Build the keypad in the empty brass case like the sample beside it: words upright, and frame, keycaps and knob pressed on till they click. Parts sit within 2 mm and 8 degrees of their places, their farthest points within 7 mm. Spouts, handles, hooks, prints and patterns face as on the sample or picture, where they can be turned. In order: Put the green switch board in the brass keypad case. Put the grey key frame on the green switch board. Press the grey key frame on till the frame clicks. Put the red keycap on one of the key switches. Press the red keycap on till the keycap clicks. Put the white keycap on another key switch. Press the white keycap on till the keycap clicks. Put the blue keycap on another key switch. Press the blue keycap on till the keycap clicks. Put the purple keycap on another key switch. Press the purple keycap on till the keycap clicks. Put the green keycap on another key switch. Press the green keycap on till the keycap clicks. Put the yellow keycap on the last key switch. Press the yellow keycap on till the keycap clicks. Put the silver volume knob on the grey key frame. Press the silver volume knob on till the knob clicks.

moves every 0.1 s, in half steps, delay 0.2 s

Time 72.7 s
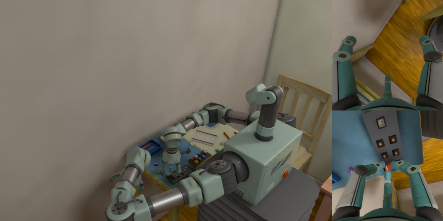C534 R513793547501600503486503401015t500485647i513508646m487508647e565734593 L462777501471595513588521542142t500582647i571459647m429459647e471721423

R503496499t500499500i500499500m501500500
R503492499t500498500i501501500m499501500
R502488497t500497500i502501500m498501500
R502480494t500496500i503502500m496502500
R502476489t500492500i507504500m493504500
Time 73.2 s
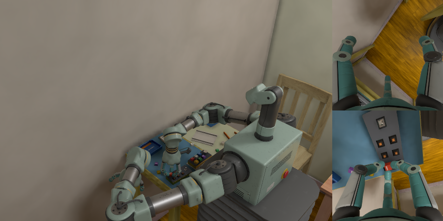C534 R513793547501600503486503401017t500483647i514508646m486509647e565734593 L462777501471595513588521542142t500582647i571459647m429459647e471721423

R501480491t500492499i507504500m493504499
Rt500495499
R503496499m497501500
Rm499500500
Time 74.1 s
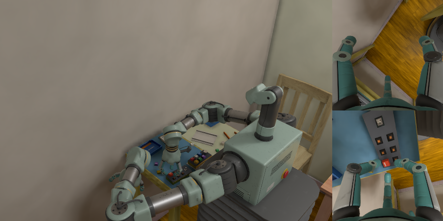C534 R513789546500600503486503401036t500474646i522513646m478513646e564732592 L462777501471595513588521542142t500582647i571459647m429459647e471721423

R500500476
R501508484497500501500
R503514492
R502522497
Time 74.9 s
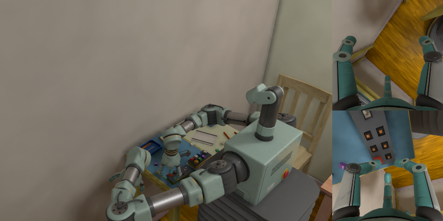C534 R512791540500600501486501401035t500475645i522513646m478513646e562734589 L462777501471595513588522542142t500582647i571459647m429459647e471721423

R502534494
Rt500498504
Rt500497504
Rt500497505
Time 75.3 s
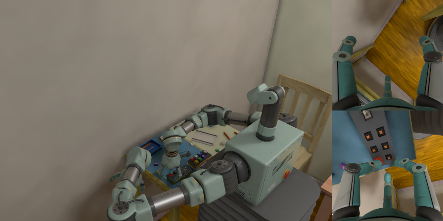C534 R512792540500600503485503401035t500476644i522513646m478513646e562734588 L462777501471595513588522542142t500582647i571459647m429459647e471721423

R503528495
R504500498t500497505
R503470502t500496504
R508462513492500502500t500497503
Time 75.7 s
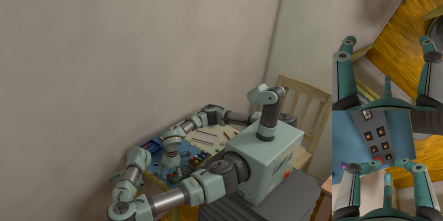C534 R512792540500600504485504401035t500475645i522513646m478513646e561734588 L462777501471595513588522542142t500582647i571459647m429459647e471721423

R517462528494502508500t500499500
R534474560499506519500t500502498
R547482590503510531500
R560490618507514536500t500501498e617502606
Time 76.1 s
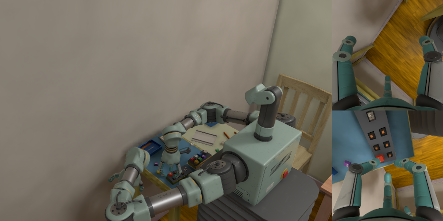C534 R513787542499600501485501401037t500472649i522513646m478513646e563731592 L461777500471595513588521542142t500582647i571459647m429459647e471721423

R566494634510516538500e635498604
R569496641512516532500e642490594
R568498643513518521500e635496572
R566500641509518504500e622492556
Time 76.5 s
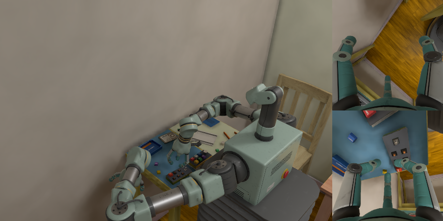C534 R522785561479598505478500403036t500474647i522513646m478513646e583731609 L462777501471595513588521542142t500582647i571459647m429459647e471721423

R563504642502518489500e604484542
R560510643494518477500
R558518639486516467500
R549530616480514465500
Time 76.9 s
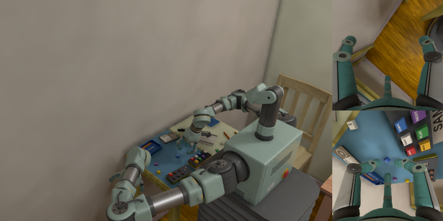C534 R532785584472595513468504405036t500474647i522513646m478513646e606730621 L462777501471595513588521542142t500582647i571459647m429459647e471721423

R539540589478510468500
R523542552483506479500
R513534523492502487500
R505520503
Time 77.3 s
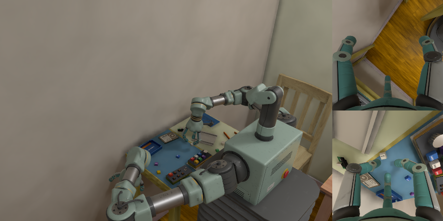C534 R543790608492600506460502408036t500474647i522513646m478513646e615727624 L462777501471595513588521542142t500582647i571459647m429459647e471721423

R503508499
hold
hold
hold
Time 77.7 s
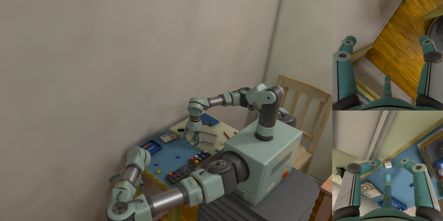C534 R545796612500600500458500409036t500474647i522513646m478513646e614729623 L462777501471595513588521542142t500582647i571459647m429459647e471721423

hold
hold
R501496498
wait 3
R503506499t500504500i497498500m503498500
R501514498t500505500m504498500
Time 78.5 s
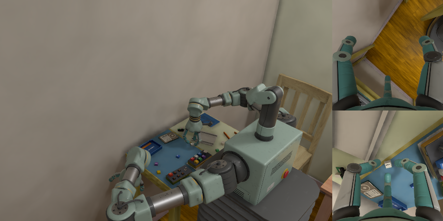C534 R545796612500600500458500409036t500474647i522513646m478513646e614729623 L462777501471595513588521542142t500582647i571459647m429459647e471721423

R501516498t500505500i496498500m504498500
R503512499t500505500i496498500m504498500
Rt500505500i496498500m504497500
Rt500505500i496497500m504497500
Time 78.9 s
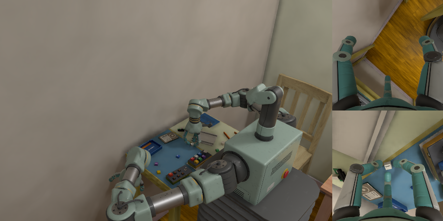C534 R544798612500600500458500409028t500478647i519511646m481511646e614730623 L462777501471595513588521542142t500582647i571459647m429459647e471721423

Rt500505500i496497500m504497500
Rt500505500i496497500m504498500
Rt500501500i496498500m501500500
R501494498t500503498i497498498m503498498
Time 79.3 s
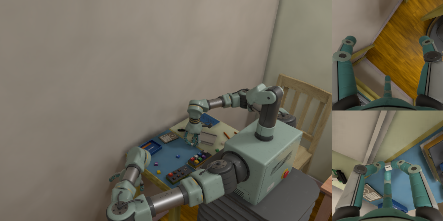C534 R545799612500600500458500409017t500484647i515508647m485508647e614731623 L462777501471595513588521542142t500582647i571459647m429459647e471721423

R501484498501498503500t500506497i493496496m508495496
R501470496504494505500t500504498i496498497m506496497
R496452478511480512500
R487440455520464521500m504497498
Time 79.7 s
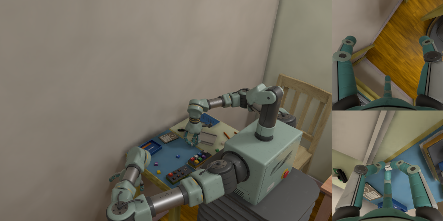C534 R544797612499600501459500409015t500485647i513508646m486508647e614730623 L462777501471595513588521542142t500582647i571459647m429459647e471721423

R476442425528440526500
R468456405532420527500
R459472393530408520500
R459482390527406511500t500505498i496497498m505496497
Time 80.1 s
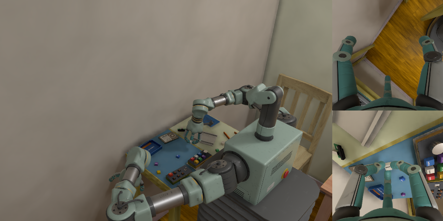C534 R541788603485598512484509402015t500485647i513508646m486508647e615726624 L462777501471595513588521542142t500582647i571459647m429459647e471721423

R457488389522406503500i495497498
R456492390519404496500m506495497
R456496390516406487500
R456500390513406480500
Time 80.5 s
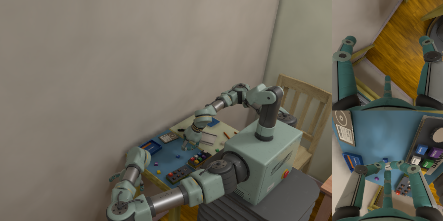C534 R532785584470594514540526412015t500485647i513508646m486508646e604722622 L462777501471595513588521542142t500582647i571459647m429459647e471721423

R457504393509408472500
R458508399505410465500t500506497i495496497
R462512414501422462500
R471514429499438466500
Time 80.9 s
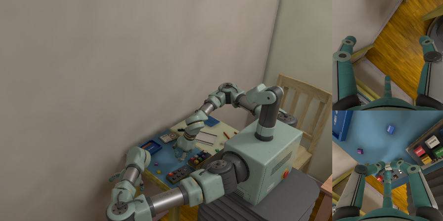C534 R524786564478597506585522452015t500485647i513508646m486508646e586717613 L462777501471595513588521542142t500582647i571459647m429459647e471721423

R483516454499460477500
R492516476499476487500
R500512493499490494500
hold
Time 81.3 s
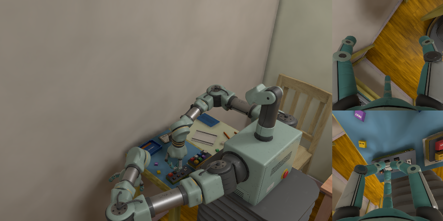C534 R519788552495600501599505485014t500485646i513507646m486508646e569714601 L461777500471595513588521542142t500582647i571459647m429459647e471721423

hold
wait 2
R501500498497498501500
R500504500494494498500
R500508500
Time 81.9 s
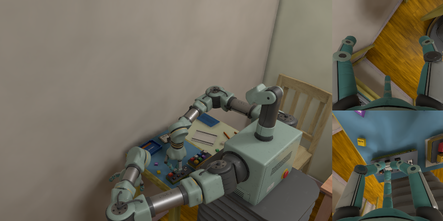C534 R518790551498600501599502489014t500485646i513507646m486508646e568715600 L462777501471595513588521542142t500582647i571459647m429459647e471721423

R502510501
R503510499
R503508499
hold
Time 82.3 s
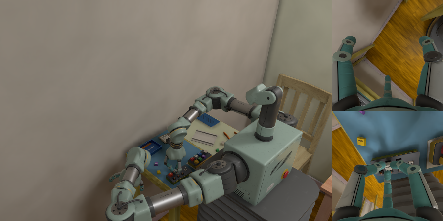C534 R518792551499600498600501492014t500485646i513507646m486508646e568716600 L462777501471595513588521542142t500582647i571459647m429459647e471721423

Rt500504498i497499499m503496498
hold
Rt500505498i495498498m504496497
Rt500506498i495497498m505496497
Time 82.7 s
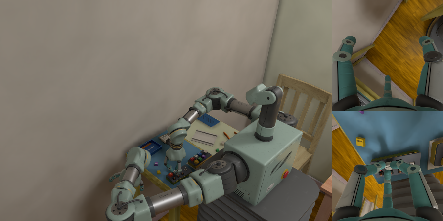C534 R518793551499600498600501492014t500485646i513507646m487507646e568717600 L462777501471595513588521542142t500582647i571459647m429459647e471721423

Rt500504498i496498498m504497498
Rt500501500i499499500m501499500
Rt500499500i501500500m499500500
Rt500498500i502501500m498501500
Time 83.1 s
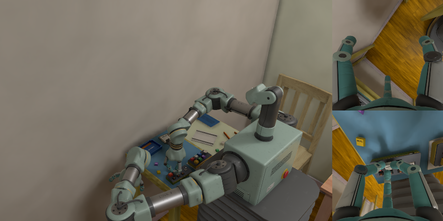C534 R518793551499600498600501492014t500485647i513508646m487507646e568717600 L462777501471595513588521542142t500582647i571459647m429459647e471721423

R503498499t500497500i503502500m497502500
Rt500496500i504503500m496502500
Rt500491499i507504500m492505500
Rt500493500m494504501
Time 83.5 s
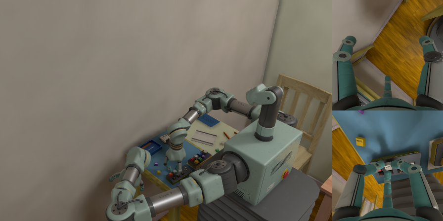C534 R518793551499600498600501492018t500483647i515508646m485508646e568717600 L462777501471595513588521542142t500582647i571459647m429459647e471721423

hold
hold
hold
R504492501
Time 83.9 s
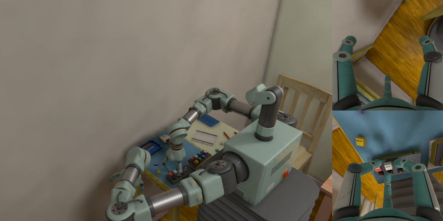C534 R518793551499600498600501492034t500475647i522512646m478512647e568717600 L462777501471595513588521542142t500582647i571459647m429459647e471721423

R507488500
R510480500
R513476499
hold
hold
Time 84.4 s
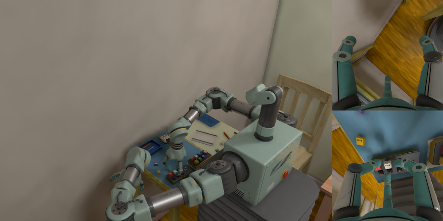C534 R519791551499600498600501492035t500474647i522512646m478513647e568716600 L462777501471595513588521542142t500582647i571459647m429459647e471721423

R504496498
hold
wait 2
R516498501
R529500500503500499500
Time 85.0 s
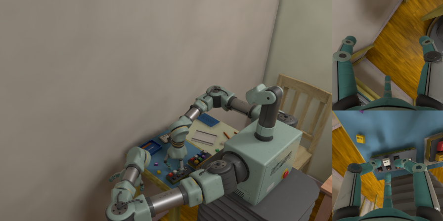C534 R520789551499600498600501491035t500474647i522512646m478513647e569714601 L462777501471595513588521542142t500582647i571459647m429459647e471721423

R534500499504500498500
R530502499504500498500
R517508500
R510516500
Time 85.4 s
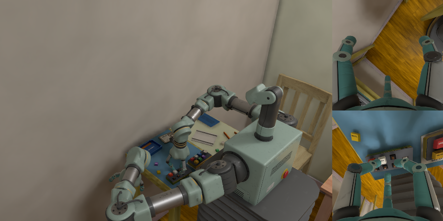C534 R522789551499600499600501492035t500474647i522512646m478513647e570714602 L462777501471595513588521542142t500582647i571459647m429459647e471721423

R506520499
R507524500
R510532500t500498501
R513538499
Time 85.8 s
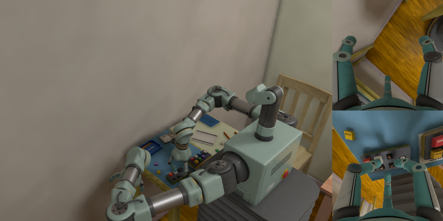C534 R525791551499600500600501491034t500476646i522512646m478513647e570715602 L462777501471595513588521542142t500582647i571459647m429459647e471721423

Rt500496503
R514534500t500495504
Rt500494504
Rt500493505
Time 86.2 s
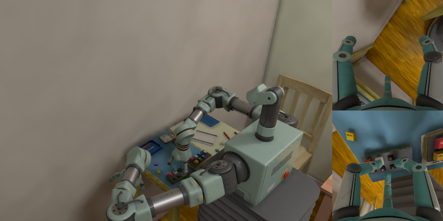C534 R524792551496600500600504491033t500478644i522512646m478513647e571716603 L462777500471595513588521542142t500582647i571459647m429459647e471721423

Rt500492505
R516526498t500491506
R513498499t500490506
R509468501500500490500t500490506
R502460511499496494500t500491504
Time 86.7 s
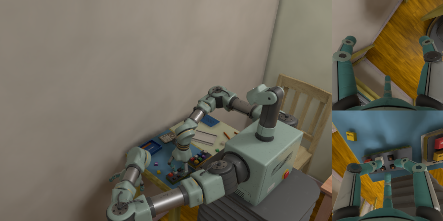C534 R524792551495600500600505492033t500477644i522512646m478513647e571716603 L462777500471595513588521542142t500582647i571459647m429459647e471721423

R498462528502492501500t500498501
R502480562505484511500t500505498
R501492595509476518500t500506497
R498504627509468516500t500505497
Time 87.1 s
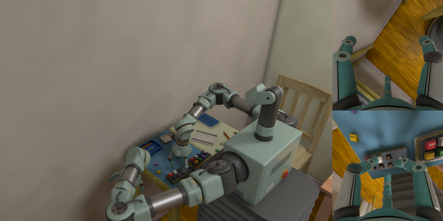C534 R525787554497600501600503495039t500468650i522512646m478513647e572712604 L461777501471595513588521542142t500582647i571459647m429459647e471721423

R495514639507464507500
R494528626501468491500
R493538599495474482500
R495540557494484481500
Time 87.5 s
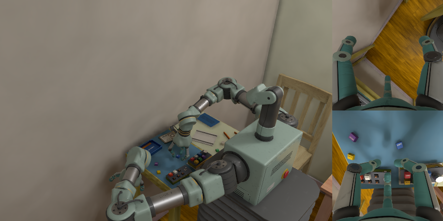C534 R524787573489599504599510512035t500474647i522512646m478513647e584709613 L462777501471595513588521542142t500582647i571459647m429459647e471721423

R499534526496492488500
R503520507
hold
hold
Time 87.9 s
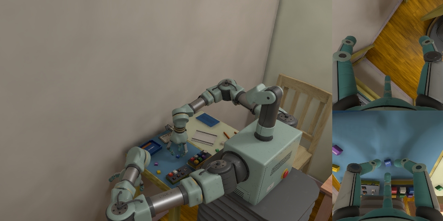C534 R523795586500600500597500523035t500474647i522512646m478513647e585712613 L461777501471595513588521542142t500582647i571459647m429459647e471721423

hold
hold
R501506498500498500500t500504500i497499501m504498500
R501514498500496500500t500505500i496498501m505497500
R501516498t500505500i496498500
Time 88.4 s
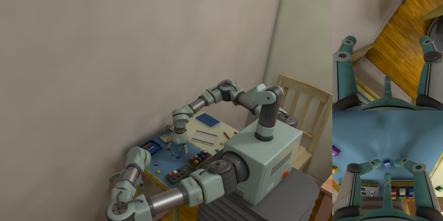C534 R523796587500600500597500523035t500474647i522512646m478513647e585713613 L462777501471595513588521542142t500582647i571459647m429459647e471721423

R502512501t500505500i495497500m505497500
Rt500505500i495497500m505497500
Rt500505500i495497500m505497500
Rt500505500i495497500m505497500
